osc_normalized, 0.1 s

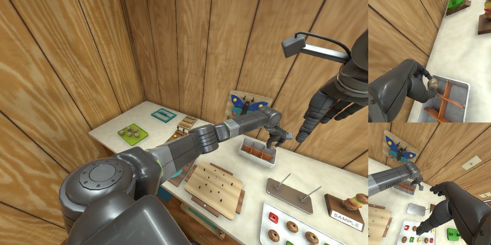R 436 30 391, 0 0 -100, 100 0 0, 96, tips 15 -12 123, 21 106 124, 4 106 125, -13 107 122, -28 104 102. L 683 66 91, 0 0 -100, -84 55 0, 15, tips 15 -26 124, 16 -67 125, 6 -45 63, -10 -43 56, -22 -42 51. Base. Head 47 38. Camera 58 64 586, 53 58 -62, 73 -68 -1

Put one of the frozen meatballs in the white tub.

[0.000, 0.000, 0.000, 0.000, 0.000, 0.000, -1.00, 0.000, 0.000, 0.000, 0.000, 0.000, 0.000, 0.000, 0.000, 0.000, 0.000, 0.000, 0.000, 0.000, 0.000, 0.000, -0.006, -0.002, -0.066, 0.000, 0.000, 0.000, 0.99, 0.000, 0.000, 0.000, 0.000, 0.000, 0.000, 0.000, 0.000, 0.000, 0.000, 0.000, 0.000, 0.000, 0.000, 0.000, 0.000, 0.000, 0.000, 0.000, 0.000]
